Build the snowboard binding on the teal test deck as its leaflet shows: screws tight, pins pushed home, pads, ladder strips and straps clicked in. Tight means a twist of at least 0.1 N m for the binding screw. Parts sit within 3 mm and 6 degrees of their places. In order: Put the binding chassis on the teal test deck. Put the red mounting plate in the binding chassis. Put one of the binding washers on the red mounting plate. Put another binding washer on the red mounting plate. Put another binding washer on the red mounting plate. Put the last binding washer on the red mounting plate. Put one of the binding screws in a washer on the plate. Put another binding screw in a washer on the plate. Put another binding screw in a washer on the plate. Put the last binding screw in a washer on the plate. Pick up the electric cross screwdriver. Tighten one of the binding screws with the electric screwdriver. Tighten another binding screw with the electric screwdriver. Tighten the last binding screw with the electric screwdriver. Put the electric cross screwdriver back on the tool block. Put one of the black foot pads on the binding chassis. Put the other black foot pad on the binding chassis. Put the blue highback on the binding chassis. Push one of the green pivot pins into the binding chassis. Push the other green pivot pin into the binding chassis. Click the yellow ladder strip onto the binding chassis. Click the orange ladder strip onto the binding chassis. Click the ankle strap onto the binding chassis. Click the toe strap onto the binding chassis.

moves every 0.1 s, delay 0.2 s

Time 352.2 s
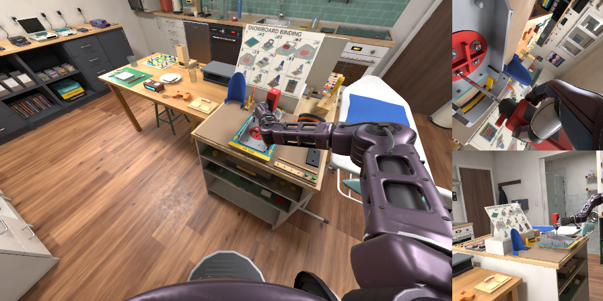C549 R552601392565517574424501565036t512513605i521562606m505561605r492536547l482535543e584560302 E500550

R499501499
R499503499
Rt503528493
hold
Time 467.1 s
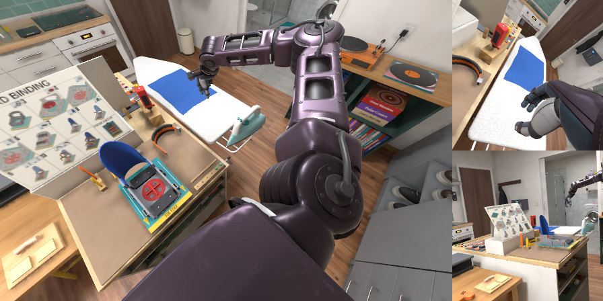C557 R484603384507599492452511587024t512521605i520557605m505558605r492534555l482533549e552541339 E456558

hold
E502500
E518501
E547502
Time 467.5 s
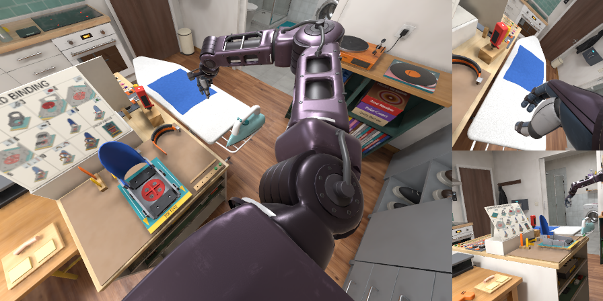C557 R484603384507599491452511587024t512521605i520557605m505558605r492534555l482533549e552541338 E456558

E581503
E610504
E624505
E621505
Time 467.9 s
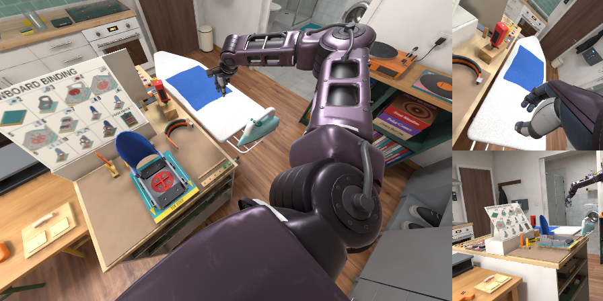C558 R508603385505599490467511594024t512521605i520557605m505558605r492534555l482533549e568541329 E465559

E601504
E567503
hold
hold
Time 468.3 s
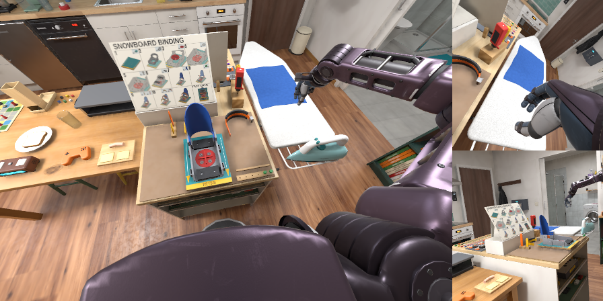C559 R582602364500599489518511598024t512521605i520557605m505558605r492534555l482533549e607541285 E495560

hold
hold
hold
hold
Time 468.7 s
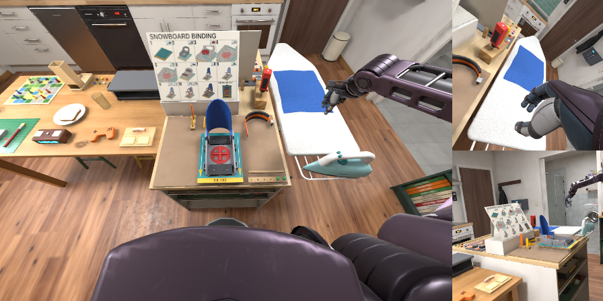C559 R598602353499599489530511595024t512521605i520557605m505558605r492534555l482533549e612541272 E502560

R496508499503496502500t500498500i500502500m500502500
R492517498506492504500
R489525497508489506500i500502500
R487530497509487507500
R485532496510486507500
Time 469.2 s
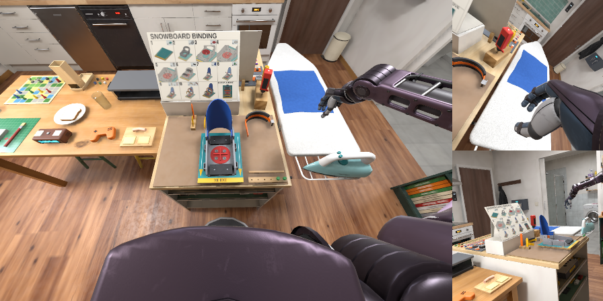C559 R596607353495600494522506597027t512519605i520559605m505560605r492534555l482533549e613543271 E502560

R485534495511486507500
R483537493511486507500
R482539490511486506500
R480541486510486505500
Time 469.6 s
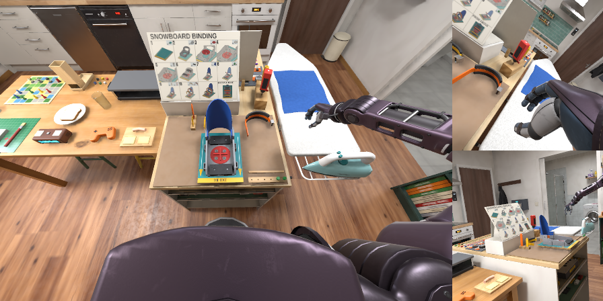C559 R589621352485599507501493600028t512519605i520559605m505560605r492534555l482533549e615550268 E502560

R477543481509487505500
R476539477507490504500
R478534474505493502500
R480529471503497499500
